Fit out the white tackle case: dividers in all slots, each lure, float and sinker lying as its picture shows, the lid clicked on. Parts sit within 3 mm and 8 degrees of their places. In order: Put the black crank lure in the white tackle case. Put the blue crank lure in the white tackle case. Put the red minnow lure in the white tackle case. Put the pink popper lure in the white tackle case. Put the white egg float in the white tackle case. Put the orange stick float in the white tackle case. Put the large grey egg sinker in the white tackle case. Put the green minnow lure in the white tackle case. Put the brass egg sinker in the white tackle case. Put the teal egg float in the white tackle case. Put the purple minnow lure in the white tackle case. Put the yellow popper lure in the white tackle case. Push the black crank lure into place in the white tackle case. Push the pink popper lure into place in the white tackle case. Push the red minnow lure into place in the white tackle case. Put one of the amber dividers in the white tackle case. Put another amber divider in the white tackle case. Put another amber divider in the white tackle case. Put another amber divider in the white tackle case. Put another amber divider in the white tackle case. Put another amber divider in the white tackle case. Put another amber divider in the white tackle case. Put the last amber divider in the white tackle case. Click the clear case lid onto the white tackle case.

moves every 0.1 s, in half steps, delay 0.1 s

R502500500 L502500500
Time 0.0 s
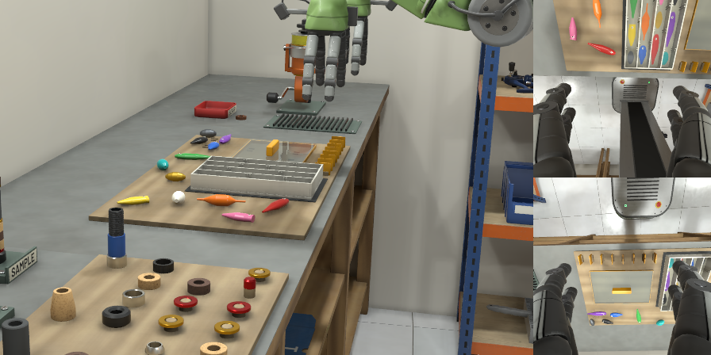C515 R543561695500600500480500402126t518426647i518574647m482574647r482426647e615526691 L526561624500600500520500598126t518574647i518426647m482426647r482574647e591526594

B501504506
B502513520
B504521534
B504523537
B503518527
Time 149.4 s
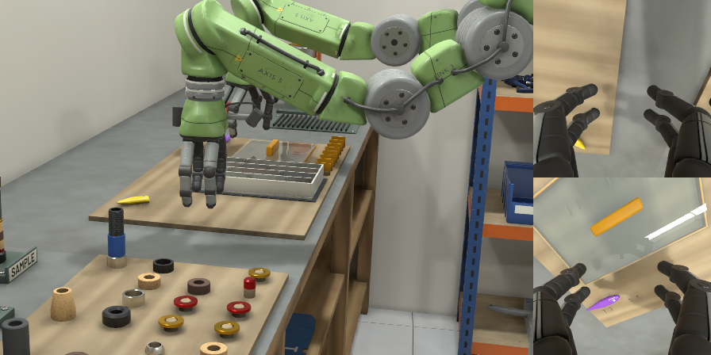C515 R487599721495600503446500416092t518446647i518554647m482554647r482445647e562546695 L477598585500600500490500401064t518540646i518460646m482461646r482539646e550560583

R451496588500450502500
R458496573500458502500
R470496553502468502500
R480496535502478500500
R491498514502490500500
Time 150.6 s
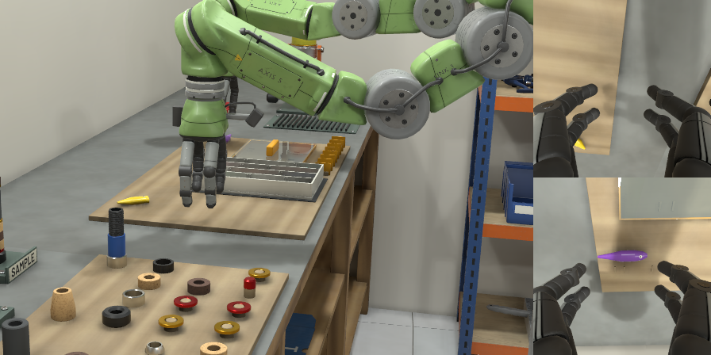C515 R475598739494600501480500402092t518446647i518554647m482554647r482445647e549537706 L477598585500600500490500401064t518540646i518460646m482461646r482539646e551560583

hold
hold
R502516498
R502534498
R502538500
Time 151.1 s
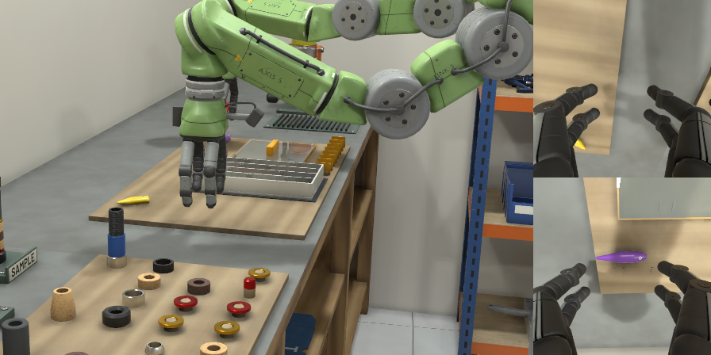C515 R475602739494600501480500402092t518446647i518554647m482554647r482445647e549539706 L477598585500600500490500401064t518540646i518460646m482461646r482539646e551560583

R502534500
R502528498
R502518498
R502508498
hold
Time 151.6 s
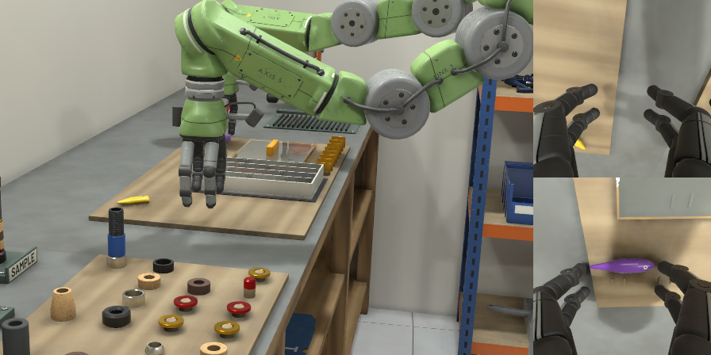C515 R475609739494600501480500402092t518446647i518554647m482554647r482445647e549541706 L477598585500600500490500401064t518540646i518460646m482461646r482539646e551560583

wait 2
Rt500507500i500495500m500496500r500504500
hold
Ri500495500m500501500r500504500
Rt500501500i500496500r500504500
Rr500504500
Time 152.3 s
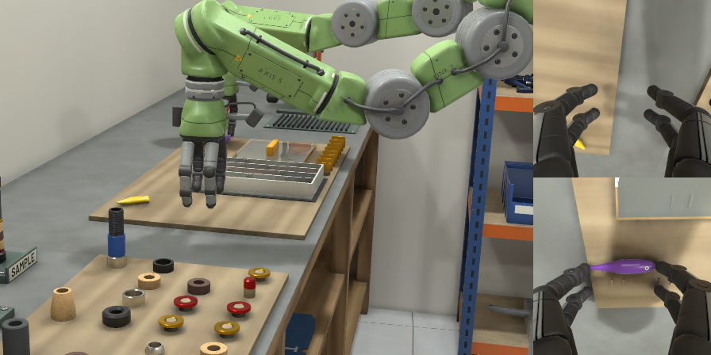C515 R475609739494600501480500402083t518452647i518550646m482553647r482449647e549541706 L477598585500600500490500401064t518540646i518460646m482461646r482539646e551560583

Rt500498500i500496500m500496500
Rt500499500
Rt500501500i500496500m500495500r500502500
Ri500496500m500495500
hold
hold
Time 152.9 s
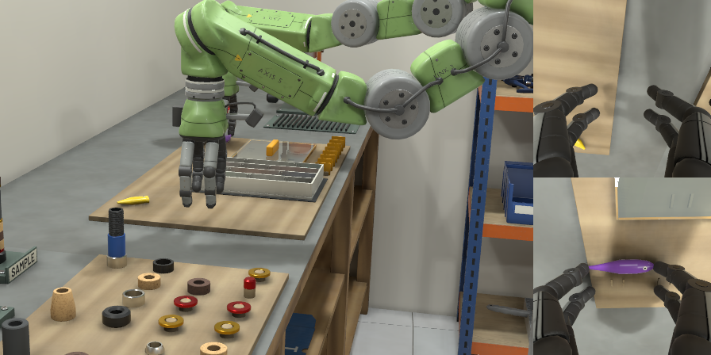C515 R475609739494600501480500402082t518450647i518548646m482552647r482454647e549541706 L477598585500600500490500401064t518540646i518460646m482461646r482539646e551560583

R502486500
R502472500
R502454498t500503500i500495501m500496500r500502500
R506442489500504500500
R517450457500524500500
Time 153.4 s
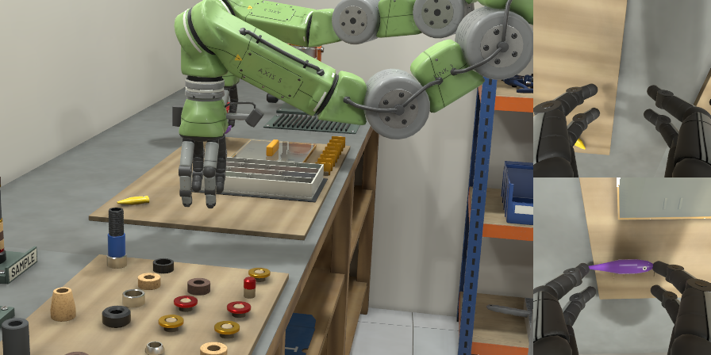C515 R475600739494600501479500402081t518450647i518547647m482547647r482455647e550539705 L477598585500600500490500401064t518540646i518460646m482461646r482539646e551560583

R529468420500548500500
R539486396500562500500
R543498384500568500500
R544504381498572498500
R544506381498572498500
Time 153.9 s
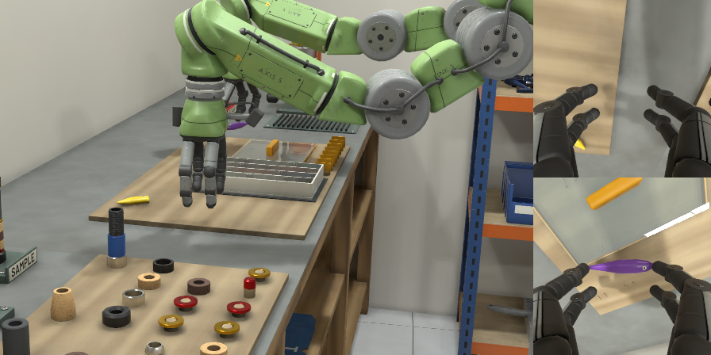C515 R487596709495600505425500434081t518450647i518547647m482547647r482455647e563548691 L477598585500600500490500401064t518540646i518460646m482461646r482539646e550560583

R542506382498572498500
R544506383498572500500
R544504383498572500500
R543504386498570500500
R538504400498562500500
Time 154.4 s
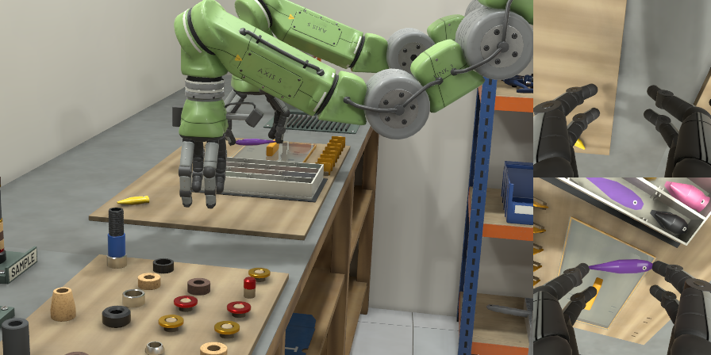C515 R497597681498600507401499488081t518450647i518547647m482547647r482455647e573555680 L477598585500600500490500401064t518540646i518460646m482461646r482539646e550560583

R533504413498552498500
R524502436498540498500
R517502457498526500500
R510502480498514500500
hold
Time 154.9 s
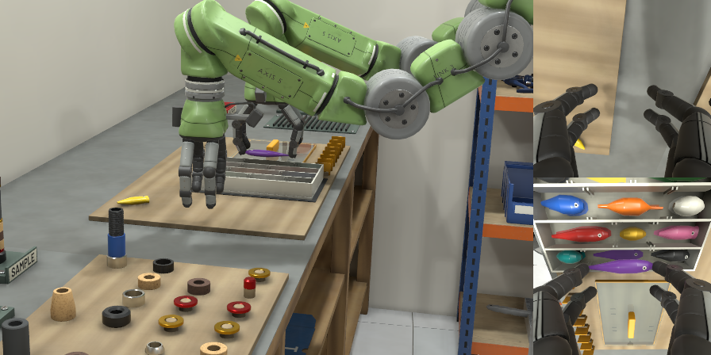C515 R503598666501600506402500521081t518450647i518547647m482547647r482455647e576557676 L477598585500600500490500401064t518540646i518460646m482461646r482539646e550560583

hold
hold
hold
hold
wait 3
R502512502500498500500
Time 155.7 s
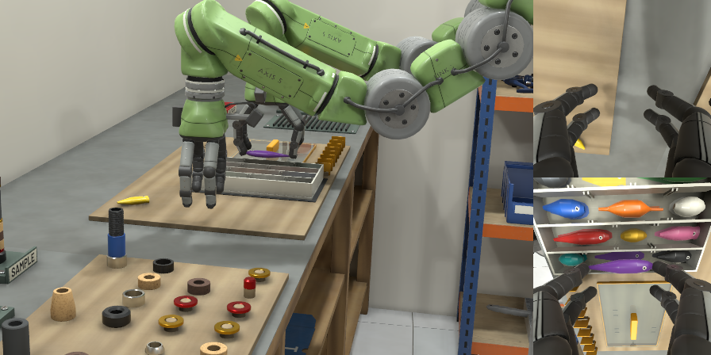C515 R503599666501600506402500521081t518450647i518547647m482547647r482455647e576557676 L477598585500600500490500401064t518540646i518460646m482461646r482539646e550560583

R502524502
R502526500
R502524500
R504520501
R504514501
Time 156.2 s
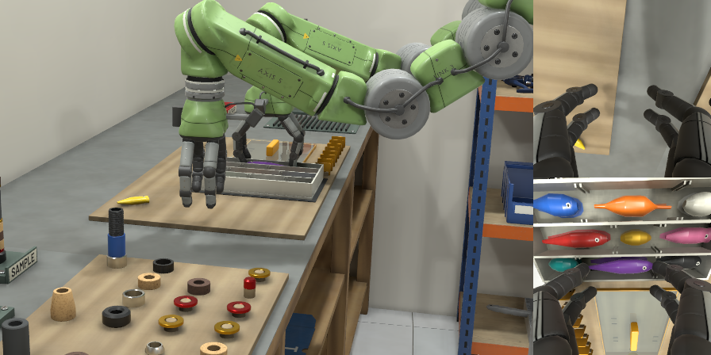C515 R503605666501600506402500520081t518450647i518547647m482547647r482455647e576561676 L477598585500600500490500401064t518540646i518460646m482461646r482539646e550560583

R502508500
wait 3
Rt500502500i500498500
Rt500499500i500500501
Ri500501500m500501500r500499500
Rt500498500i500502500m500502500r500498500
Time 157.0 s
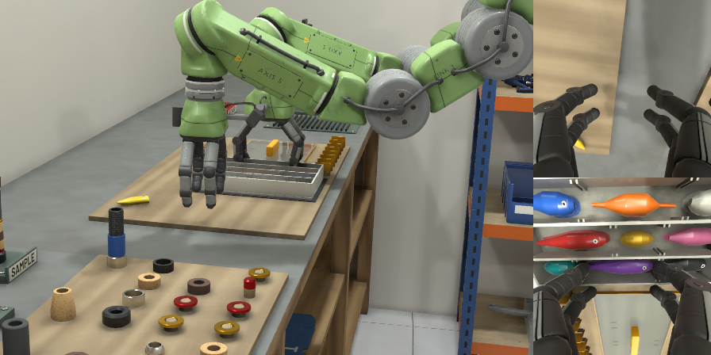C515 R503606666501600506402500520082t518449647i518548647m482547647r482455647e577561676 L477598585500600500490500401064t518540646i518460646m482461646r482539646e550560583

Rt500498500i500502500m500503500r500497500
Rt500498500i500504500m500505500r500493500
Rt500499500
Ri500502499
hold
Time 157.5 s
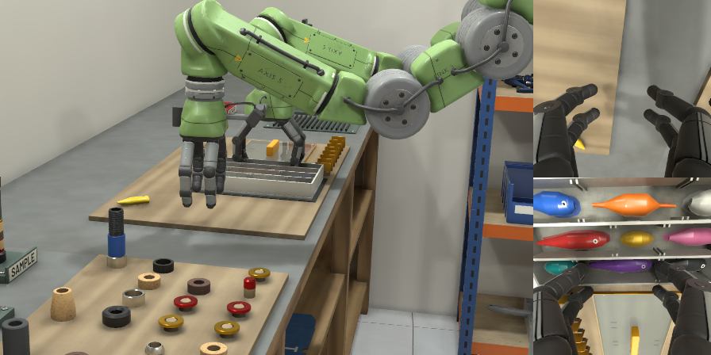C515 R503606666501600506402500520088t518447647i518551647m482552647r482448647e577561676 L477598585500600500490500401064t518540646i518460646m482461646r482539646e550560583

hold
R502492500
R502478500
R502468500
R502462500
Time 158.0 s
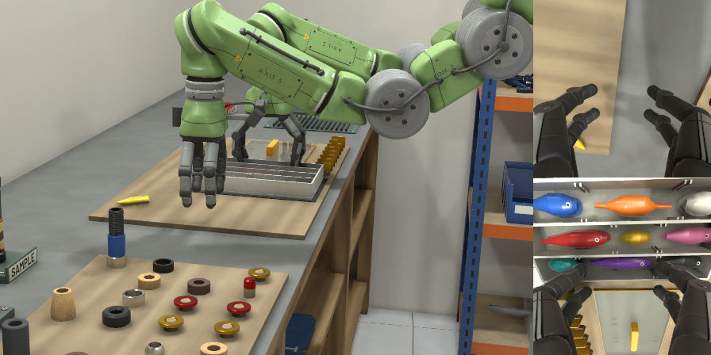C515 R503602666501600506402500520088t518447647i518552646m482552647r482448647e576560676 L477598585500600500490500401064t518540646i518460646m482461646r482539646e550560583

R504468501
R502484500
hold
hold
R502498500
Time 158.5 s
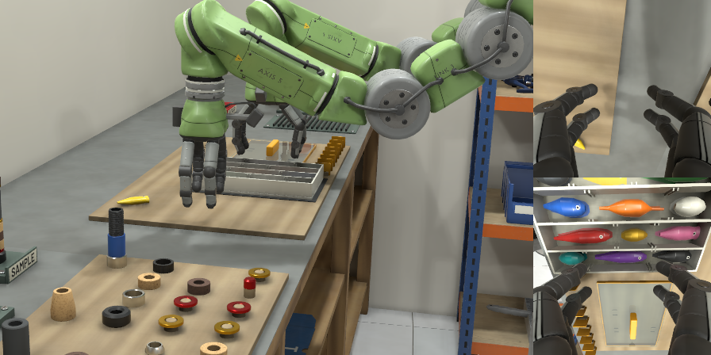C515 R503598666501600506402500520089t518447647i518552646m482552647r482448647e576558676 L477598585500600500490500401064t518540646i518460646m482461646r482539646e550560583

R498498508 L497498505500504500500
R489498522 L486498516500512502500
R477498540498500502500 L473498529500524502500
R467498560496500501500 L460500545500538502500
R460498573494500501500 L445500558502550502500
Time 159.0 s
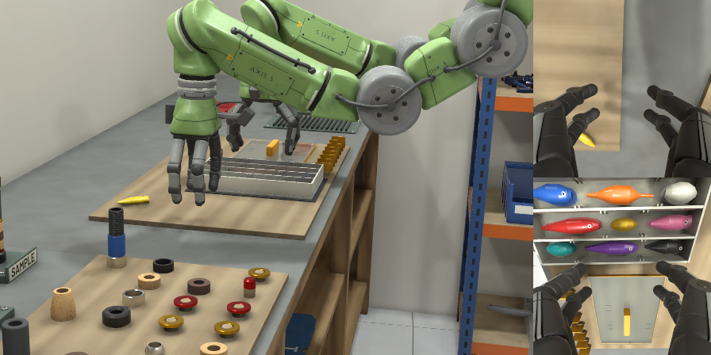C515 R497598676501600504402500520089t518447647i518552646m482552647r482448647e572557678 L470598592499600500468500405064t518540646i518460646m482461646r482539646e545558586

R457498575493500503500 L434498570501560504500
R463496566 L426498576501566504500
R475496550498500502500 L426498578503568505500
R487496530 L431496573505562505500
R496496511500500502500 L441496563505554505500
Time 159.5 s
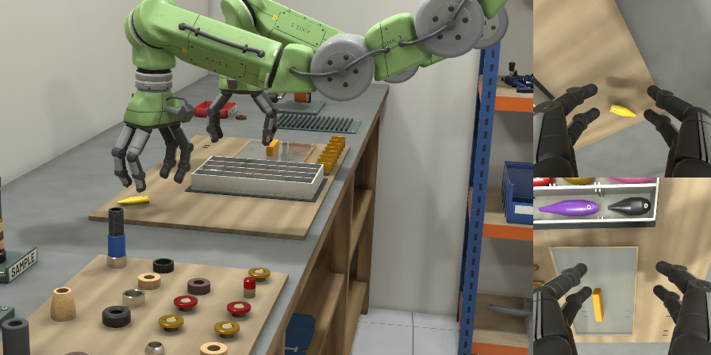C515 R489598690500600500402500520089t518447647i518552646m482552647r482448647e564555684 L449598612498600503420501439064t518540646i518460646m482461646r482539646e528544594

R502498500 L455496548503542505500
L468498534503530505500
L482498519502518502500
L494498507502508502500
hold
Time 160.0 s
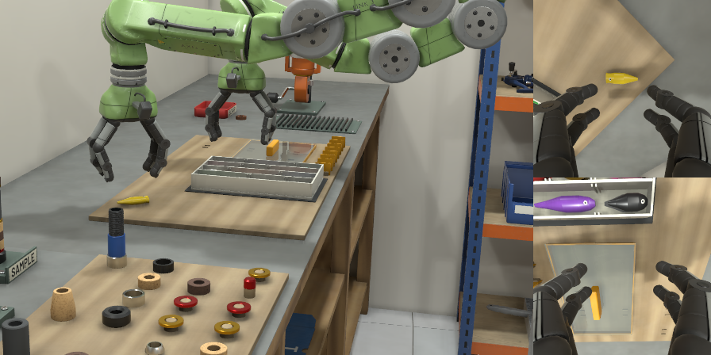C515 R489598690500600500402500520089t518447647i518552646m482552647r482448647e564555684 L443598618498600505410500457064t518540646i518460646m482461646r482539646e520533598

hold
hold
hold
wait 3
L507510497
L507522497
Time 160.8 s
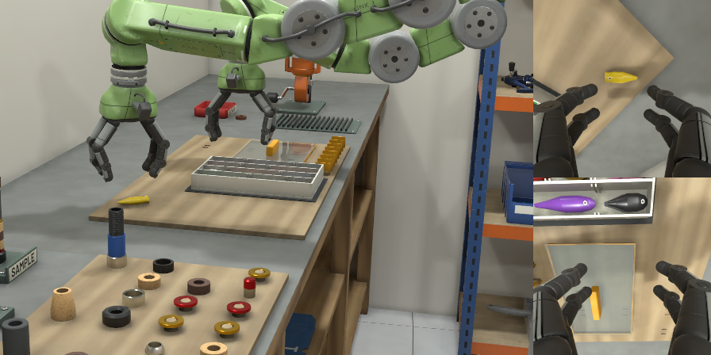C515 R489598690500600500402500520089t518447647i518552646m482552647r482448647e564555684 L443599618497600506410500457064t518540646i518460646m482461646r482539646e521534598

L506532499
L504534499
L502528498
L502520498500498500500
L504514499
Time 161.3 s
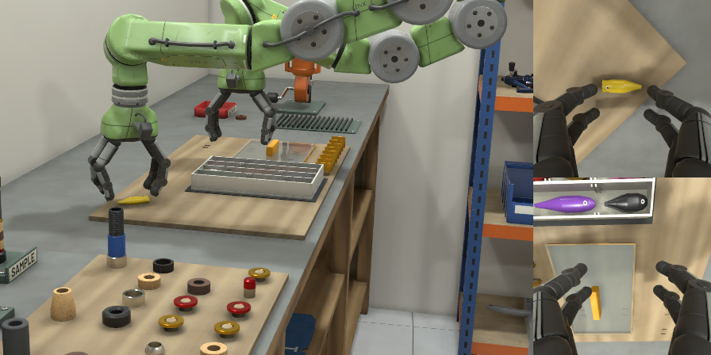C515 R489598690500600500402500520089t518447647i518552646m482552647r482448647e564555684 L443608618498600505410500456064t518540646i518460646m482461646r482539646e520533598

L506510499
L504504499
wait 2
Lt500497500i500503500m500503500r500497500
Lt500495500i500505500m500505500r500495500
Lt500495500
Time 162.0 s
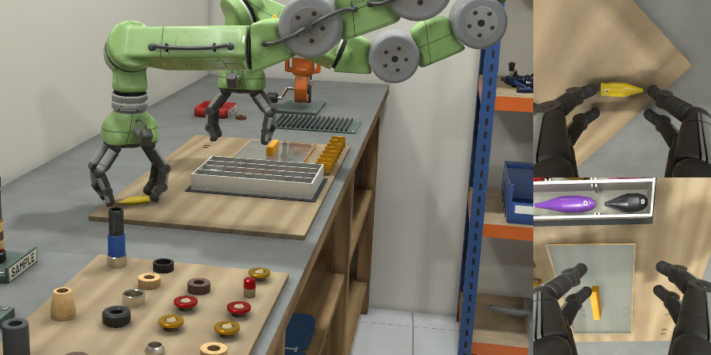C515 R489598690500600500402500520089t518447647i518552646m482552647r482448647e564555684 L443609618498600505410500456062t518538646i518461646m482462646r482538646e519532598

Lt500495500i500505500m500505500r500495500
Li500505500
Lt500499500i500502500m500502500r500498500
Lt500498500i500504500m500503500r500497500
Lm500503500
Lt500497500r500497500
Li500504500m500502500
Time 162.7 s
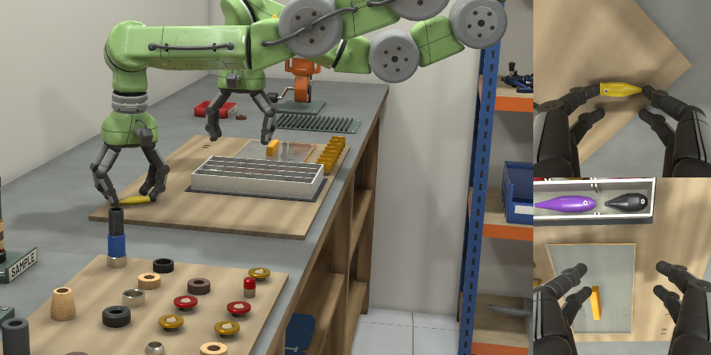C515 R489598690500600500402500520089t518447647i518552646m482552647r482448647e564555684 L443609618498600505410500456052t518532647i518465646m482470646r482530646e519532598

Li500505500m500502500r500498500
L504498499i500504500m500501500r500499500
L504488499
L504472499t500499500i500502500m500498500r500502500
L504450499
L510438500500494500500
L534448505500464500500
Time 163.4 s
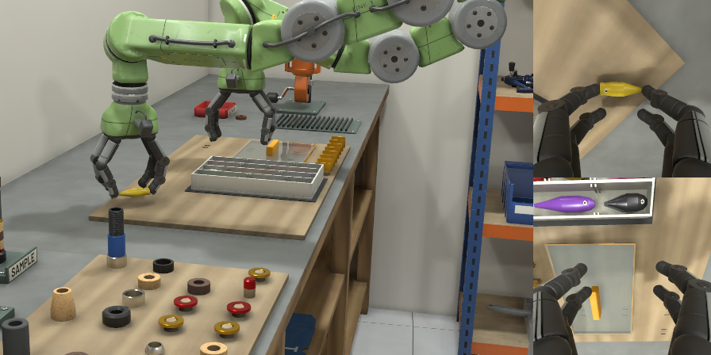C515 R489598690500600500402500520089t518447647i518552646m482552647r482448647e564555684 L443602618497600505411500455052t518533647i518465647m482469646r482531646e521535598

L559468511500432500500
L572488516500414498500
L576498516500408498500
L578504517500406498500
L577504514500404498500t500498499i500503500
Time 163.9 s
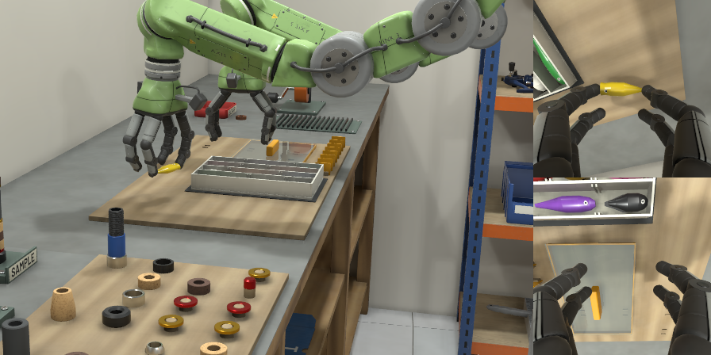C515 R489598690500600500402500520089t518447647i518552646m482552647r482448647e564555684 L459596622494600503459500409052t518533647i518465647m482469646r482531646e538552599

L576504516500404498500m500501500
L578504517500404498500r500499500
L578504517500404498500t500497500i500504500m500502500r500498500
L576504516500404498500
L576504516500404498500r500498500
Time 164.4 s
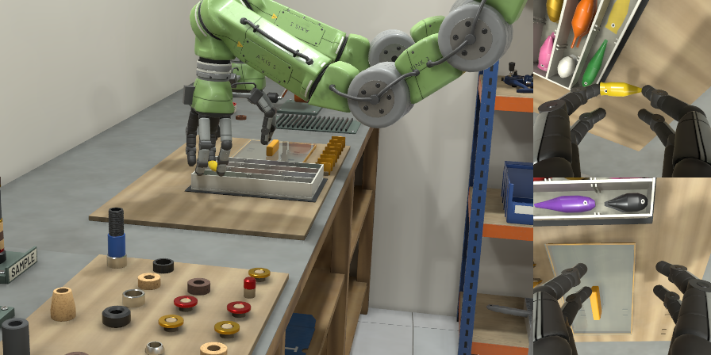C515 R489598690500600500402500520089t518447647i518552646m482552647r482448647e564555684 L480597626494600498546501411051t518532647i518465647m482470646r482530646e552562600

L574504516500406498500
L567504512500416498500r500501500
L557504510500428498500t500498499i500503499m500499500
L543502507498446498500
L529502506500464498500r500501500
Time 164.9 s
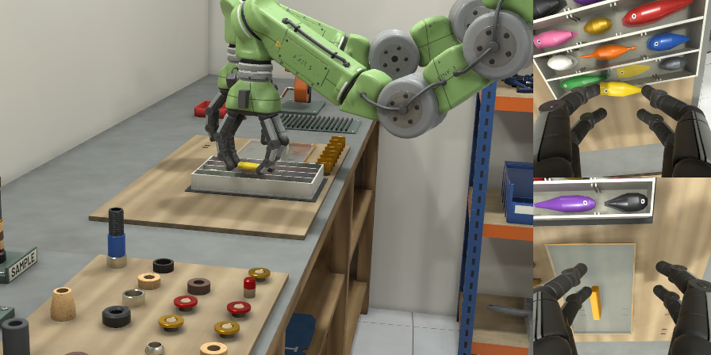C515 R489598690500600500402500520089t518447647i518552646m482552647r482448647e564555684 L498598630498600494596501472051t518532646i518465647m482470646r482530646e563563599

L516502503500482498500t500498500i500502500m500499500
Li500503500e505488497
Lt500497500i500504500m500501500r500499500
hold
L502500498t500498500i500503500m500501500
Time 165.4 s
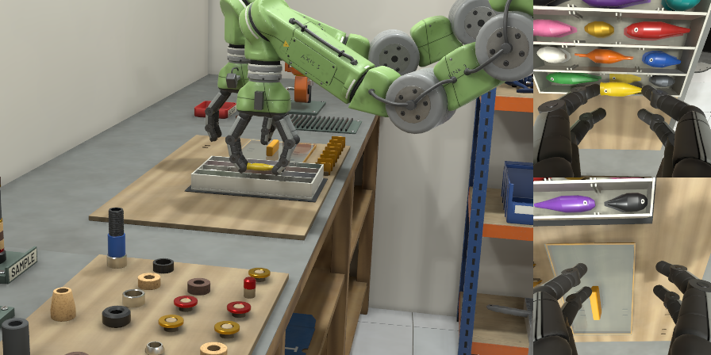C515 R489598690500600500402500520089t518447647i518552646m482552647r482448647e564555684 L500598631499600494598500480051t518532647i518465647m482470646r482530646e564562599

L502510498m500499500r500501500e503502497
L505522497e505506495
L505526497e507510495
L502524498i500502499e507508497
L500518500e504508499
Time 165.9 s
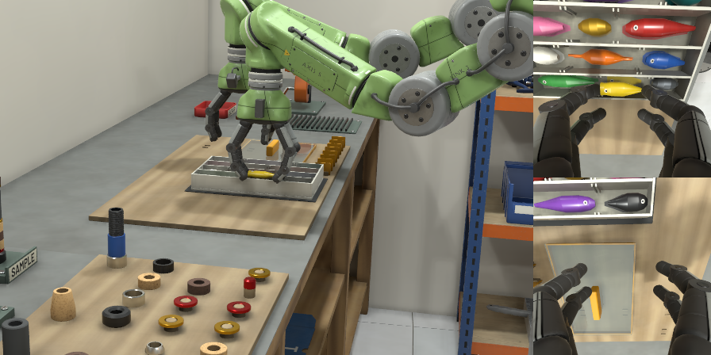C515 R489598690500600500402500520089t518447647i518552646m482552647r482448647e564555684 L500603631499600494598500480052t518532647i518465647m482470646r482530646e565563598

L502514498t500499500
L502508498
hold
Li500502500m500499500r500501500
hold
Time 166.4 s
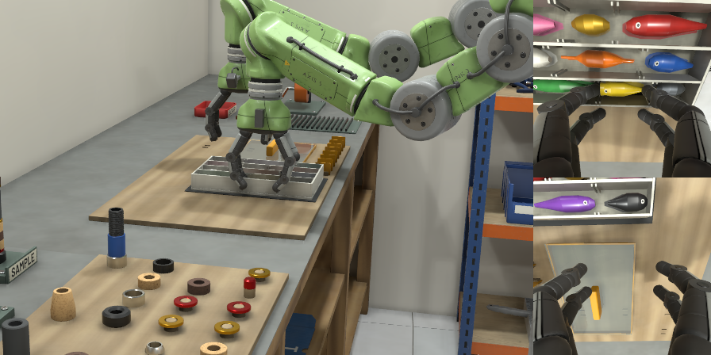C515 R489598690500600500402500520089t518447647i518552646m482552647r482448647e564555684 L500606631499600494598500480052t518533647i518465646m482469646r482531646e566564598

hold
Lt500499500i500501500m500501500r500499500
Lt500501500i500499500m500501500r500499500
Lt500502500m500499500r500501500
Lt500502500i500498500m500497500r500503500
Lt500504500i500496500m500495500r500505500
Li500497500m500494500r500505500
Li500499500r500504500
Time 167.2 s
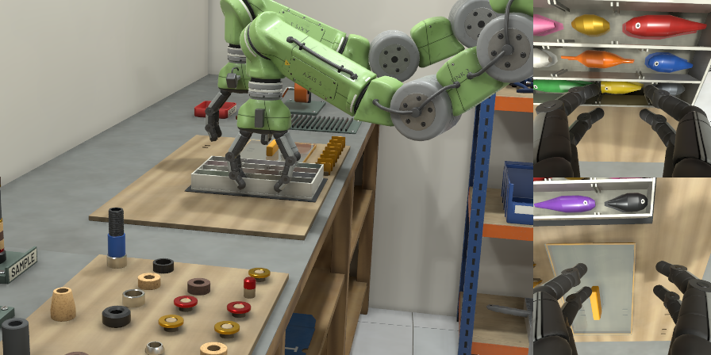C515 R489598690500600500402500520089t518447647i518552646m482552647r482448647e564555684 L500606631499600494598500480060t518537647i518462646m482465646r482535646e566564598

L502496498i500501500
L500486498
L500474500
L502464500
Re498502500 L502464498e498470502
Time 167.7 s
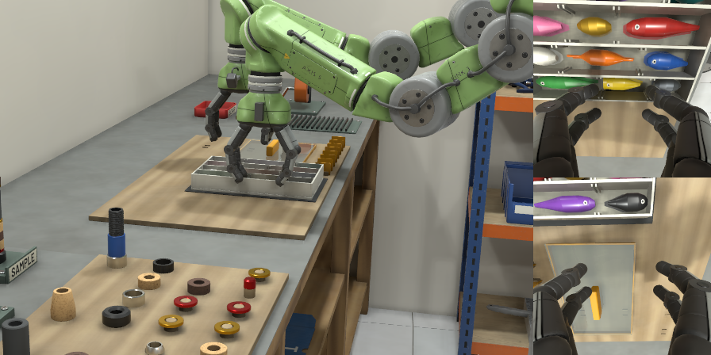C515 R489598690500600500402500520089t518447647i518552646m482552647r482448647e564555684 L500601631499600494598500480060t518537647i518462646m482463646r482537646e565562598

L502476498e500476500
hold
hold
hold
hold
hold
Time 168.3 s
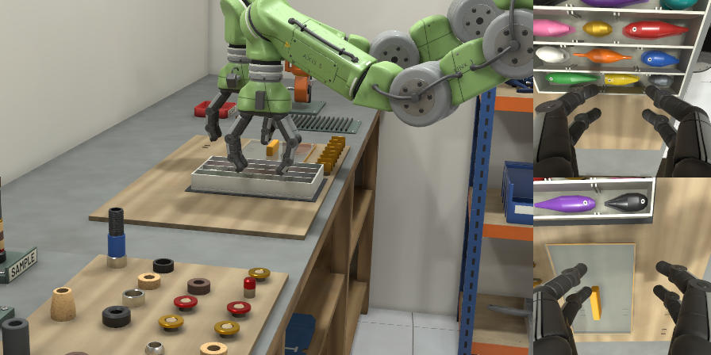C515 R489598690500600500402500520089t518447647i518552646m482552647r482448647e563555684 L500598631499600494598500480060t518537647i518462646m482463646r482537646e565559598

R505498515 L500498498t500505499i500495500m500494500r500506500
R509498533 L498496500498500498500t500511499i500489500m500489500r500512500
R515498556 L496494501497500495500t500515500i500485500m500484500r500516500
R521498576 L496494501497500495500t500517500i500483500m500483500r500517500
R525500595 L494494501497500495500t500516500i500482500m500482500r500518500
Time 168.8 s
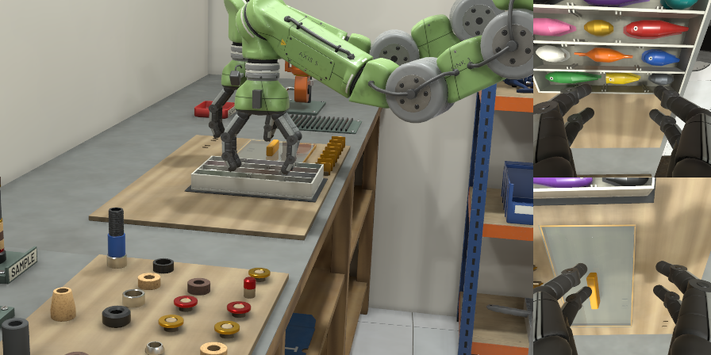C515 R492598704500600500402500520089t518447647i518552646m482552647r482448647e565555688 L499597631502600492598496480097t518557647i518444647m482444647r482556647e563557600

R526498606 L494494501497500493500t500517500i500482500m500482500r500518500
R524498599 L492492500497500493500t500512501i500485500m500485500r500515500
R521498584 L492492500495500493500
R517498563 L494494499t500506499
R512496541 L496494499497500495500t500504499
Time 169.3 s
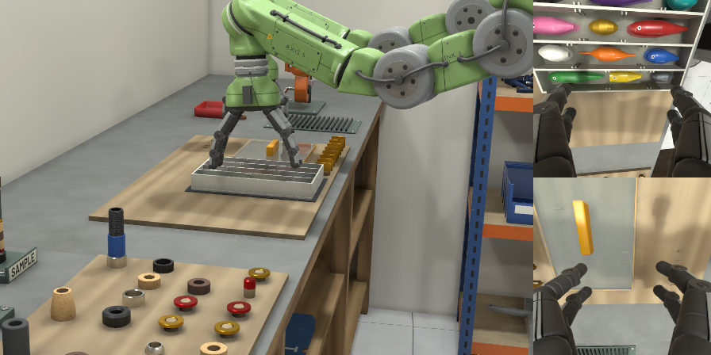C515 R496598726500600499402500520089t518447647i518552646m482552647r482448647e566554697 L497596631508599489597490480126t518573647i518426647m482426647r482574647e558552602

R506498520 L496496499t500501499
L498496500498500498500t500499500
L501498496
R503498497
hold
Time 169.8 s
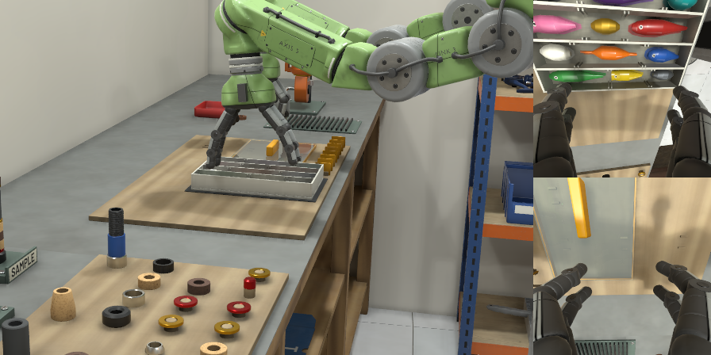C515 R497598729500600500402500520089t518447647i518552646m482552647r482448647e566554698 L496596631510599488597487480126t518574647i518426647m482426647r482574647e556550603

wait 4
R501498496
hold
hold
hold
Re494510501 L502512498
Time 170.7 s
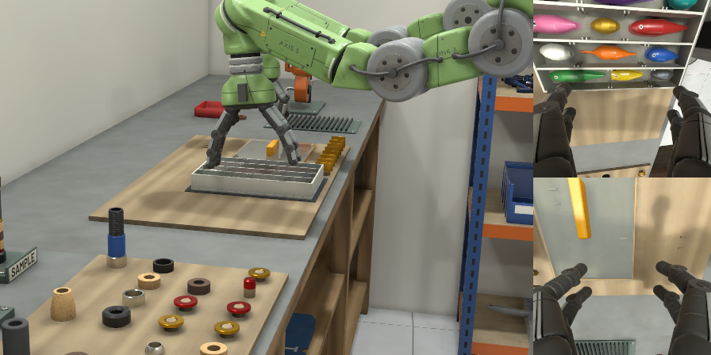C515 R497598729500600500402500520089t518447647i518552646m482552647r482448647e566554698 L496596631510599488597487480126t518574647i518426647m482426647r482574647e556550603

L502526500
L500528500e498512500
L500520498e500504500
L503518497e500506498
L505510497e500504500
